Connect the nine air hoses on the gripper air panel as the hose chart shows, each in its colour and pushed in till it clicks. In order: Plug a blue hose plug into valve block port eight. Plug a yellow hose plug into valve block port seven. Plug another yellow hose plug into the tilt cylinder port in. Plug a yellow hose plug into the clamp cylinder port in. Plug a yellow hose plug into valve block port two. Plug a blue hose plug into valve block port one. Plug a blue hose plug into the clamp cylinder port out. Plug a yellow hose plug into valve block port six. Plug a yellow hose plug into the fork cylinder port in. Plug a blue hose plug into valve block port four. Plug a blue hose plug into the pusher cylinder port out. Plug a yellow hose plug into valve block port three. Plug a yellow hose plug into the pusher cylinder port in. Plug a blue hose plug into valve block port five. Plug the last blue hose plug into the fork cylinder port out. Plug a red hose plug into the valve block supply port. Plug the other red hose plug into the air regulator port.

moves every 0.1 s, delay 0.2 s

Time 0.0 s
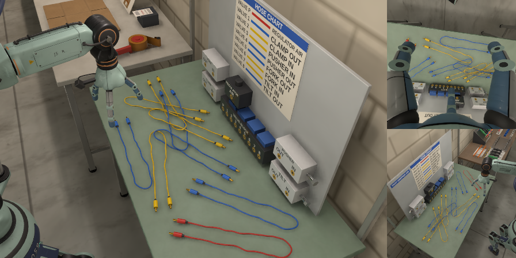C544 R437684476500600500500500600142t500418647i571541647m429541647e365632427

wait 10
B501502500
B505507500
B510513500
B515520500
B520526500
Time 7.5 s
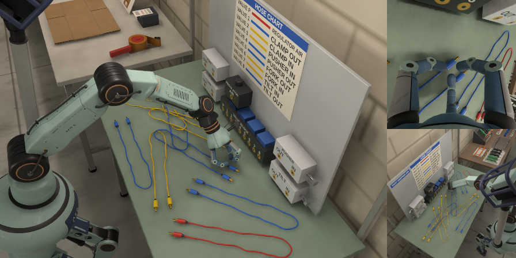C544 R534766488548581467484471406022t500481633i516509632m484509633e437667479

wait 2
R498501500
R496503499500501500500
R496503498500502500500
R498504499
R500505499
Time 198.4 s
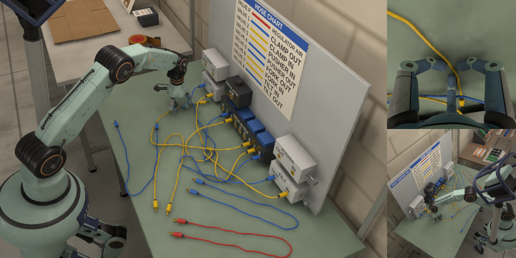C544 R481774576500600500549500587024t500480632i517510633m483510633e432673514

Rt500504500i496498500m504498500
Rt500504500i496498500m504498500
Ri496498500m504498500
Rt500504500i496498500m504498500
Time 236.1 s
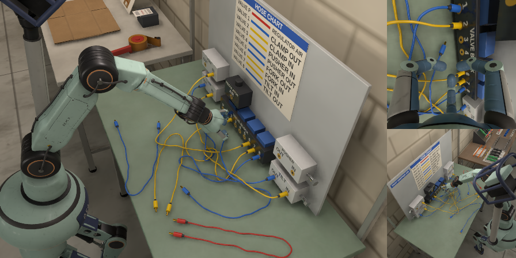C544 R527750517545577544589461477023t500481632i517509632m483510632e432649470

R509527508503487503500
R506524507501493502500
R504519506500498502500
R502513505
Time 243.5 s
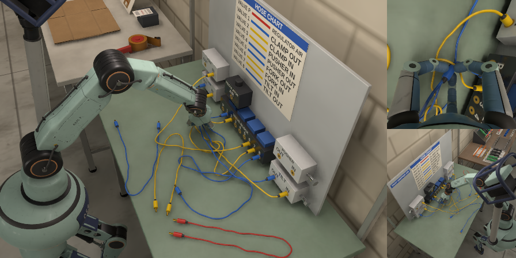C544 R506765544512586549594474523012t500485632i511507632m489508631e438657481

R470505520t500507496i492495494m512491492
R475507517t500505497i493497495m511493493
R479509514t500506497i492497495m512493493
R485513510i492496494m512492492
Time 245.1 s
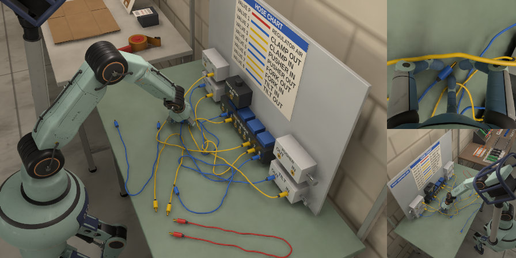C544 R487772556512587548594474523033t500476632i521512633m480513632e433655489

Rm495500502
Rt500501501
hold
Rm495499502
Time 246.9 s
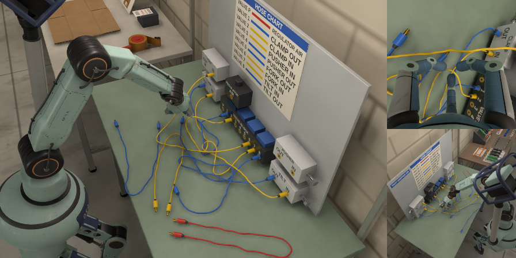C544 R485754549510583556593472525020t500481632i516509631m485509632e424644479

R500526503
R500518504500499500500
R500511503
R500507502
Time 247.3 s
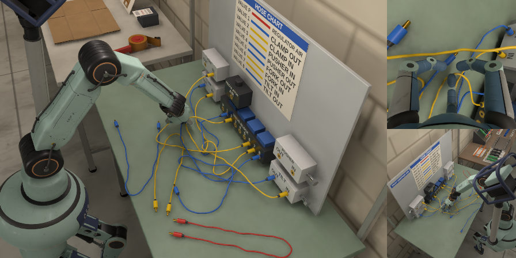C544 R485765548509581558592471525022t500481633i516509633m484510633e430649481

R500504501
hold
hold
hold
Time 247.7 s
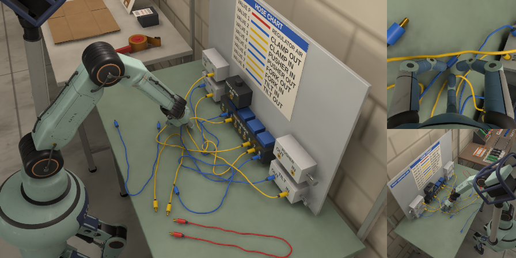C544 R485768549509581559592471526022t500481633i516509633m484510633e432651482

R500499499
R500498497500498499500
R500499497
R500502500
R500505502
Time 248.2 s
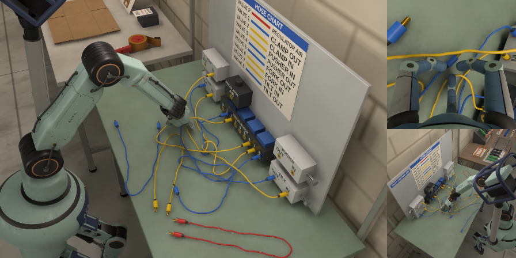C544 R485767548509581559591470527022t500481633i516509633m484510633e432651482

R500505503
R500505502
R500506501
R500506500
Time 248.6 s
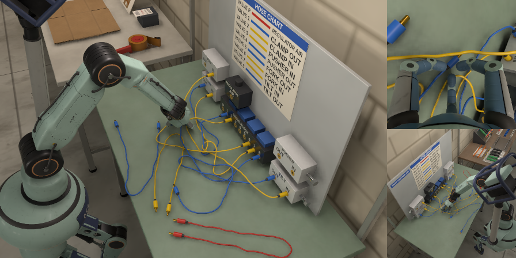C544 R485769549509581559591470527022t500481633i516509633m484510633e432652482

R500506500
R500505500
R500506500m499499500
R500506500
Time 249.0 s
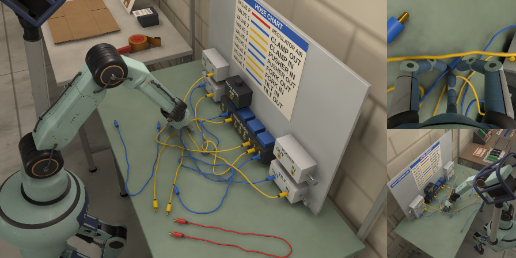C544 R485771549509581559591470527022t500481633i516509633m484510633e434653483

R500500500
hold
Rm497498501
hold
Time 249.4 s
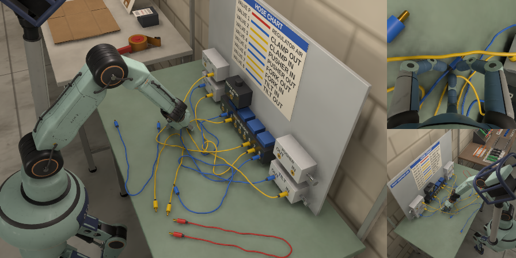C544 R485772549509581558591470527021t500482632i516509633m485511632e434654483

Rm497498501
hold
Rt500505500i496498500m501496501
Ri495498500m503497501
R500502500t500505500i495497500
Rt500504500i495497500m504497500
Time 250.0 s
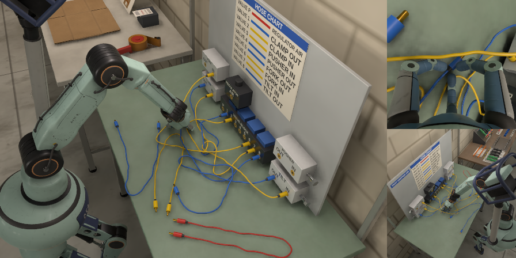C544 R486772549509581559591470527018t500483633i515508633m485509632e434654483

R499502501t500504500i499500500m504497500
R499503501t500499500m504497500
Rm504497500
Ri500499500m504497500
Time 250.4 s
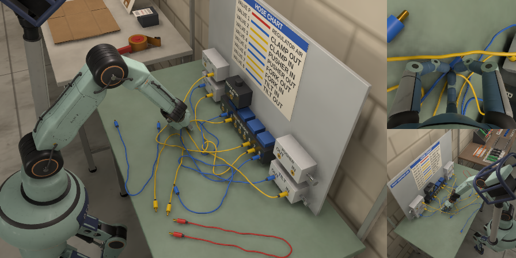C544 R486772549509580559591470527010t500488633i512508633m490507633e434654483

Rt500501500m500499500
Rt500504498i496498498m503498497
Rt500505498i495497497m504497496
hold
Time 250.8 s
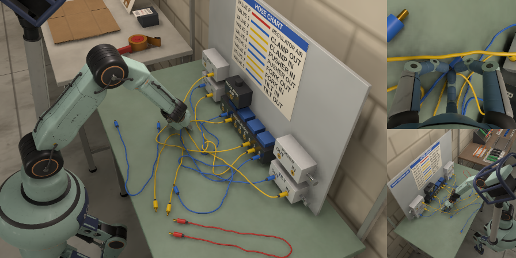C544 R486772549509580559591470527010t500486633i513507633m492505633e434654483

Rt500504498i494497497
Rt500504497i494497497m505496495
Rt500505497i494496497m506495495
Ri494496497m507495494
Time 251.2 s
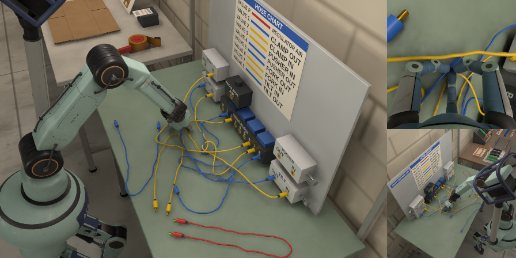C544 R486772549509580559591470527008t500488633i511507631m492506633e434654483

Rt500506496i494496497m508494494
R500501501i494496497m509494493
R500500501t500506496i495497498
R499497501503499500500t500507496i495498498m509493493
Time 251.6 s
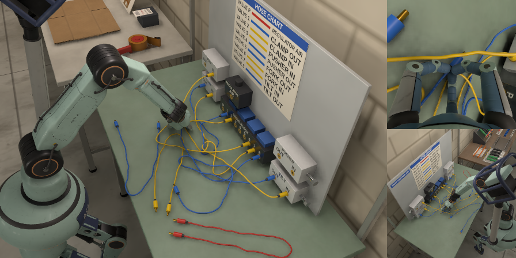C544 R486772549509581559591470527003t500489632i507504628m493506632e434654483

R499495500507499499500t500504498i498500500m506494495
R500493499511500498500t500505498
R500490499514501498500t500505497i498499499m507494494
R502489498510501498500
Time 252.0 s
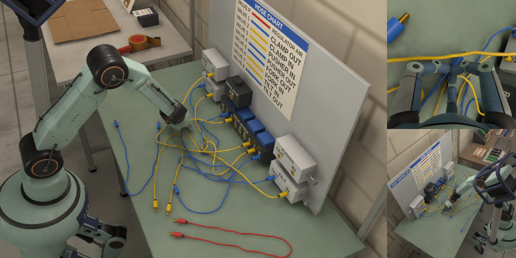C544 R485771550509578562591468527002t500490632i506503629m493506633e434654482

R504490497504501498500i497499499
R505491494499503499500
R506491491496506500500
R508492489494509501500
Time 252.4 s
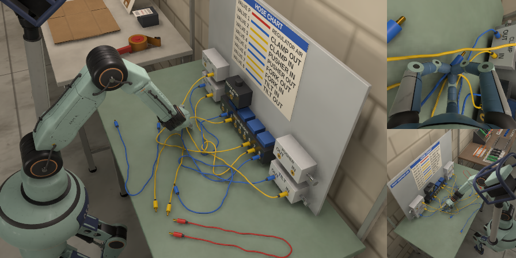C544 R486766549512568572590462521002t500490632i506503629m493506633e435653479

R511492488493511501500
R511494488493511501500
R511495488493512500500
R512496488493513499500
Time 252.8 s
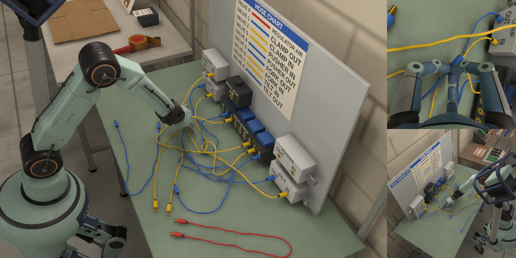C544 R491763543521574563593465511002t500490632i506503629m493506633e430649478

R512496488494513499500
R512497488494513499500
R512497488495513499500
R512497489496513498500
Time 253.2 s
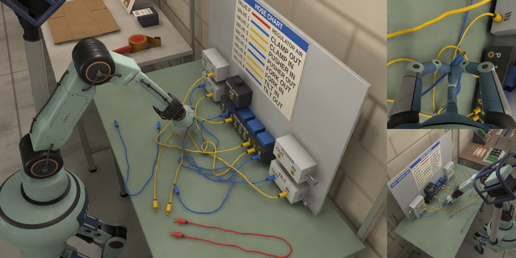C544 R496761538532580551594465496002t500490632i506503629m493506633e427646477

R512498489496514497500
R511499489497513497500
R510500490497511498500
R510500491498510497500
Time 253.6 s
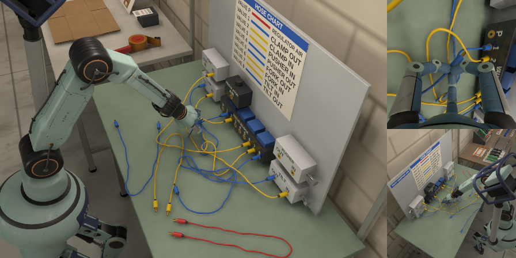C544 R501760533542581540591462482002t500490632i506503629m493506633e425645477

R512500492499511496500
R514500491499512495500
R515500490500512494500
R515500490501512494500m508494494
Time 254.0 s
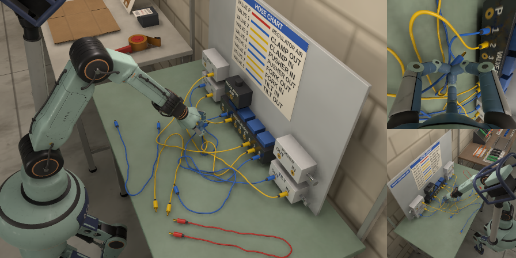C544 R507760528552580529584457467002t500490632i506503629m493506633e425645478

R516501491501512494500
R517502492501511494500
R518502492502510494500
R519503492502510493500
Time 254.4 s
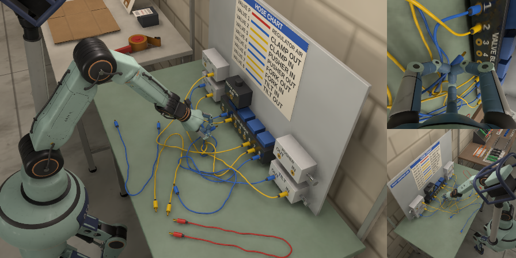C544 R513760524562576521575452454002t500490632i506503629m493506633e427647480

R521505494502509493500
R522505497502508495500
R521506499502505496500
R518505500501503497500
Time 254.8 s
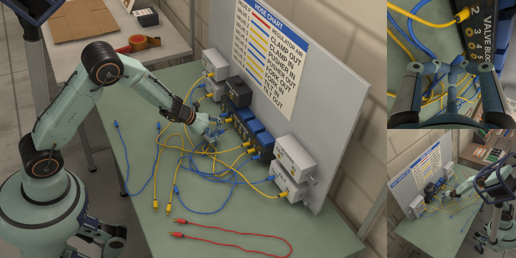C544 R523762521572569513561447441002t500490632i506503629m493506633e431651482

R513504502
R509503502500501499500
R505502502
R503502501500500499500
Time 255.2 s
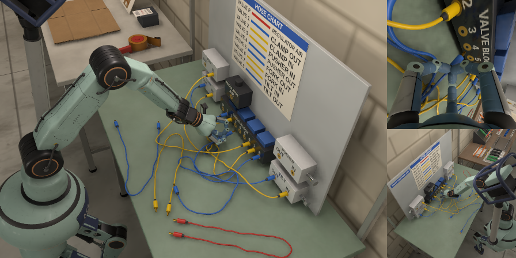C544 R530764521574566511557446438002t500490632i506503629m493506633e436656484

hold
hold
hold
hold
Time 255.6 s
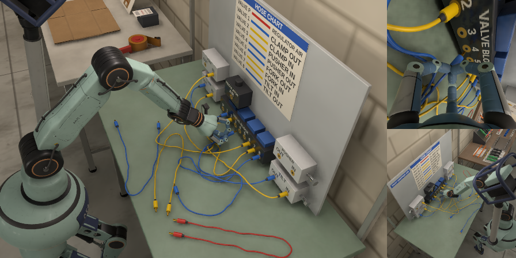C544 R531764521575565510556445438002t500490632i506503629m493506633e437657485

hold
hold
hold
R500500501m507494494
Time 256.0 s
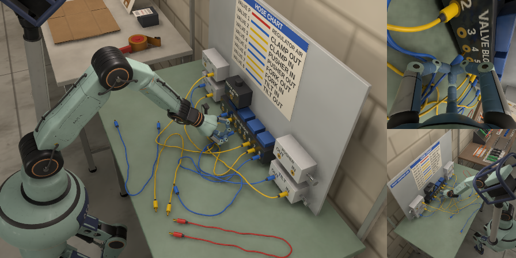C544 R531764521575565510556445438002t500490632i506503629m493506633e437657485

R502499503t500505497i498499499m507494495
R503499504m506494495
R504500505
R503500504501501501500i498500500
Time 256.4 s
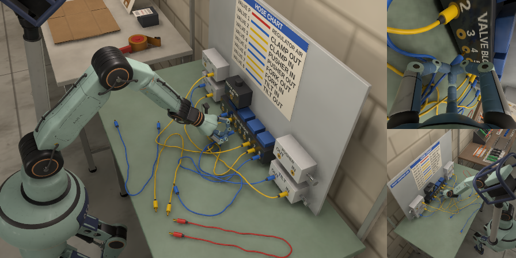C544 R532764522575565510556445438002t500490632i506503629m493506633e437657485

R504501502
R504502499500500500500
R504503498
R504503498
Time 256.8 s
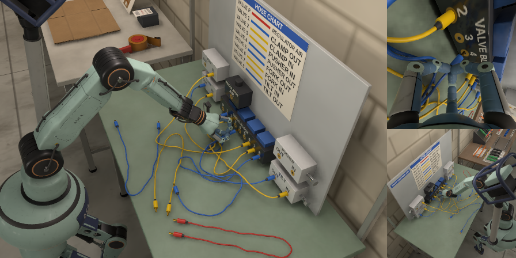C544 R533764523575566510556446437002t500490633i506503630m493506633e438658486

R504503498
R505502499i498499499m507494494
R505500501t500506497i497499499m508494494
R505498502500500499500t500506496i496499498m509493493
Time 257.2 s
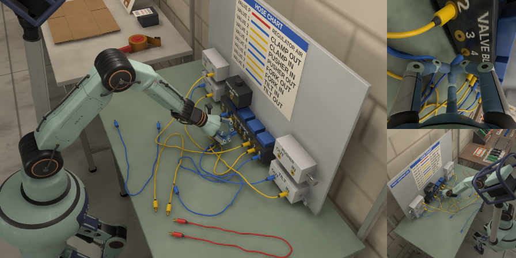C544 R534765522575566510556446437002t500490633i506503629m493506633e439659486

R501501500500500500500
R502502500500500500500
hold
hold
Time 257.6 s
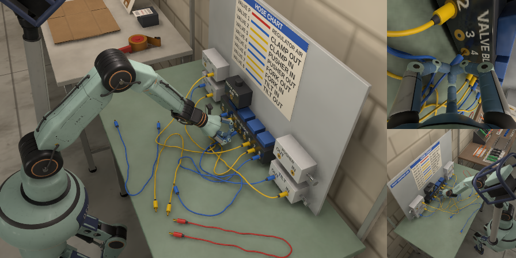C544 R535766522575566510556446437001t500490633i506503629m493506634e439659485

hold
hold
Rt500505497i498500500m506495495
R501501500
R502500500500501499500
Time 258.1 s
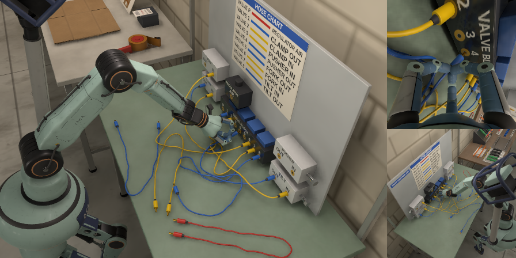C544 R535766522575566510556446437001t500490633i506503629m493506634e439660486

R503499501i498499499m507494494
R504499502t500506496i497499498m508494493
R504498503i496499498m509493493
R501501500t500507496
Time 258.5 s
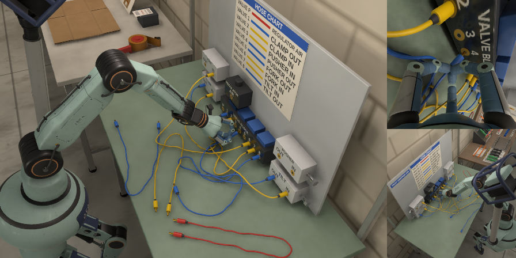C544 R535766522575565510555446437001t500490633i506503630m493506634e439660486

hold
hold
hold
hold
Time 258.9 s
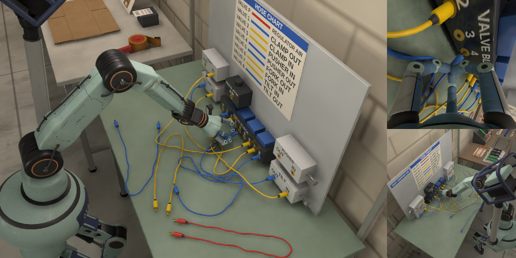C544 R536766522575565510555446437001t500490633i506503630m493506634e439660486

hold
R506496504500499499500
R510493507t500509494i494497496m511492490
R513492507i494497496m513492490
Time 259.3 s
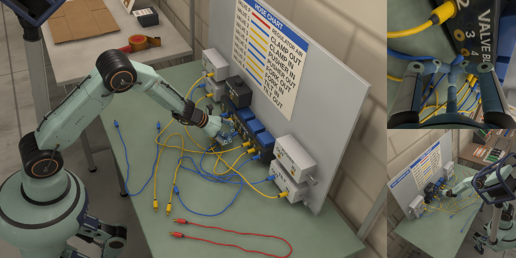C544 R536766522575565510555446437001t500490633i506503630m493506634e439660486

R513496506
R512498505i494497496
R513500504
R510501503
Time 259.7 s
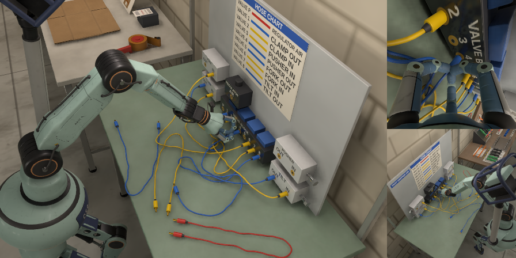C544 R538764524575565510556445437002t500489633i505502629m492505634e440660486

R511500503
R512501504
hold
hold
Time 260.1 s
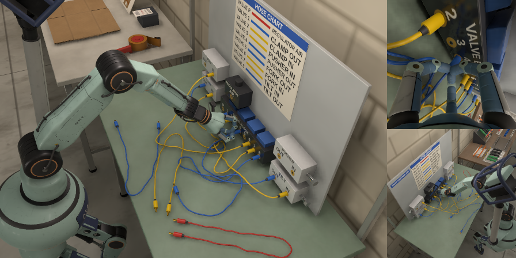C544 R539764524575565510556445438002t500489633i505502628m491505633e440661486

R507501502m513492490
R503501500t500506496i498500499m509495493
R502501499t500499499i504503502m500500497
R501500499t500495500i509506504m494503499
R500499499t500494500i510507504m493504499
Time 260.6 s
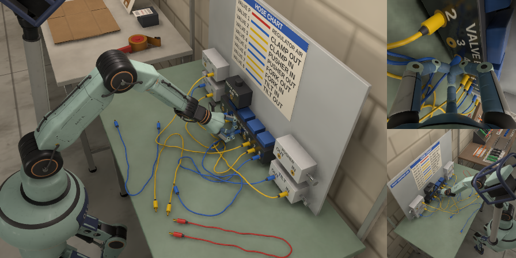C544 R539763524576565511556445438002t500489633i505502629m492505634e440661486

R496496498t500494501
R493490497m497502501
R490484496t500495500i503502500m497501500
R487479493i502501500
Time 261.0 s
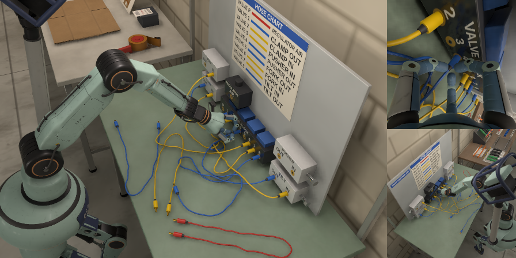C544 R538763524576564510555445437017t500483632i514508632m486508632e439660486

R484475489500499500500t500499500m499501500
R479474483498496501500
R476475477496492502500t500502500
R475478472494488504500
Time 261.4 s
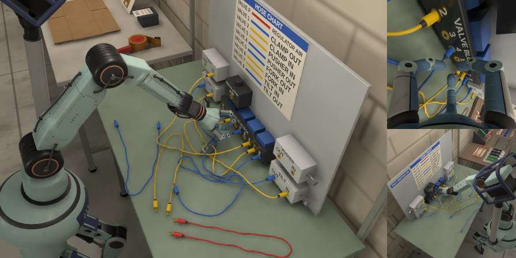C544 R533754521576564511556445438023t500479633i516510632m484509632e433652482

R475483469492485506500
R476487468491483507500
R477491468491482507500
R479496468492482507500
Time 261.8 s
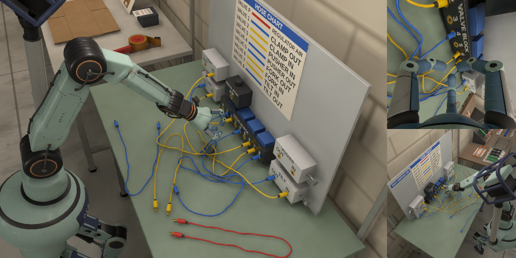C544 R523745511572568516565443450022t500481633i517510632m484510632e421641472

R481499471493483506500
R482501471493482505500
R480502468493479506500
R478504465493477508500
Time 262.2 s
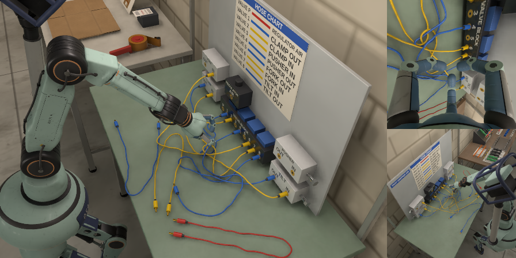C544 R512741497558577525581445479022t500481633i517510632m484510632e413636464

R478506464494475508500
R480507465496476508500
R480510465497475508500
R480512465499475509500
